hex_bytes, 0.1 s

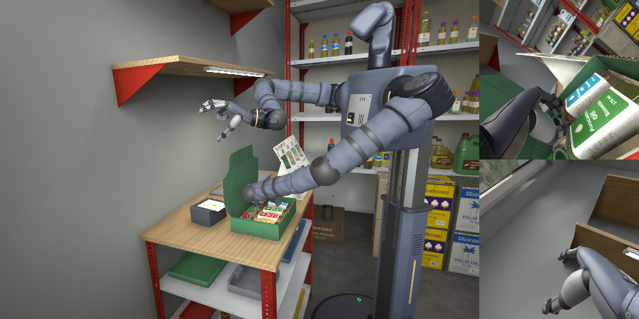R -98 91 840, -88 47 -9, -47 -88 -4, 90, tips 15 -6 124, 23 100 126, 6 99 126, -10 40 66, -21 39 60. L 78 493 1106, -4 85 53, -43 47 -77, 22, tips 15 -28 124, 24 -65 126, 6 -66 125, -10 -43 55, -22 -42 51. Base. Camera 536, -1 25 97, 100 5 0

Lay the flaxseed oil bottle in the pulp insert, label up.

8008008008008008000FC8008008008008008008008008008008008008008008008037FE7AC800800800A687FA80C7FE80080080080080080080080281580080780E800800800
